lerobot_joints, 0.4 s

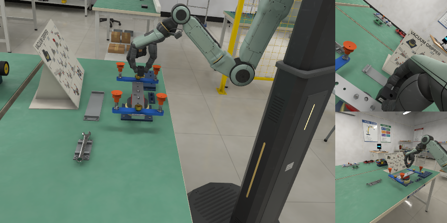R joints -53 5 127 6 -92 -6, 338 411 994, 2 5 -100, 48 88 5, 19, tips 20 37 148, 30 75 150, 7 75 150, -14 51 68. Torso joints 703. Base. Camera -626 1004 1432, 69 -54 -48, -56 -82 11
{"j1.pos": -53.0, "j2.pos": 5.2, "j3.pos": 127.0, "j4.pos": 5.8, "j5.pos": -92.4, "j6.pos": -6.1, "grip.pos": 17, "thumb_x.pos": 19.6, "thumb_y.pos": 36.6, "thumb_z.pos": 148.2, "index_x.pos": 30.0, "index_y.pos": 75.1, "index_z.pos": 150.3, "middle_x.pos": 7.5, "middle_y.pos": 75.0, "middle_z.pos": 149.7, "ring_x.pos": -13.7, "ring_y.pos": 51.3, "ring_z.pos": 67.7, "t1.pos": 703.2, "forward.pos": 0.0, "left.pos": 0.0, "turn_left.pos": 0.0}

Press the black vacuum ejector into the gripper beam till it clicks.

{"j1.pos": -67.3, "j2.pos": 3.8, "j3.pos": 123.9, "j4.pos": -3.0, "j5.pos": -87.6, "j6.pos": 4.8, "grip.pos": 4, "thumb_x.pos": 22.9, "thumb_y.pos": 73.7, "thumb_z.pos": 133.1, "index_x.pos": 27.5, "index_y.pos": 54.2, "index_z.pos": 142.8, "middle_x.pos": 6.8, "middle_y.pos": 56.2, "middle_z.pos": 141.4, "ring_x.pos": -13.7, "ring_y.pos": 50.9, "ring_z.pos": 68.0, "t1.pos": 703.1, "forward.pos": -0.1, "left.pos": 0.0, "turn_left.pos": 0.0}
